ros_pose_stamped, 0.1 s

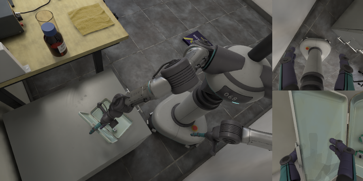R 424 -429 703, 59 -37 -71, -70 19 -68, 48, tips 0 -30 96, 8 29 97, -8 29 96. L 276 -9 707, 0 0 -100, 0 -100 0, 83, tips 0 50 96, 8 -49 97, -8 -49 97. Camera 516 -296 1363, -44 -8 -90, -41 91 12
right_pose: {position: {x: 0.4244, y: -0.4290, z: 0.7026}, orientation: {x: -0.531, y: 0.758, z: -0.348, w: 0.147}}
right_gripper: {position: 0.0475}
right_thumb: {thumb_x: 0.0000, thumb_y: -0.0301, thumb_z: 0.0957}
right_index: {index_x: 0.0076, index_y: 0.0287, index_z: 0.0967}
right_middle: {middle_x: -0.0076, middle_y: 0.0288, middle_z: 0.0965}
left_pose: {position: {x: 0.2758, y: -0.0086, z: 0.7067}, orientation: {x: -1.000, y: -0.001, z: 0.000, w: 0.000}}
left_gripper: {position: 0.0832}
left_thumb: {thumb_x: 0.0000, thumb_y: 0.0500, thumb_z: 0.0960}
left_index: {index_x: 0.0076, index_y: -0.0493, index_z: 0.0967}
left_middle: {middle_x: -0.0076, middle_y: -0.0493, middle_z: 0.0967}

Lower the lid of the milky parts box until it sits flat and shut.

right_pose: {position: {x: 0.4170, y: -0.4271, z: 0.7048}, orientation: {x: -0.519, y: 0.740, z: -0.383, w: 0.193}}
right_gripper: {position: 0.0494}
right_thumb: {thumb_x: 0.0000, thumb_y: -0.0309, thumb_z: 0.0959}
right_index: {index_x: 0.0076, index_y: 0.0298, index_z: 0.0966}
right_middle: {middle_x: -0.0076, middle_y: 0.0298, middle_z: 0.0964}
left_pose: {position: {x: 0.2756, y: -0.0087, z: 0.7067}, orientation: {x: -1.000, y: 0.000, z: 0.000, w: 0.000}}
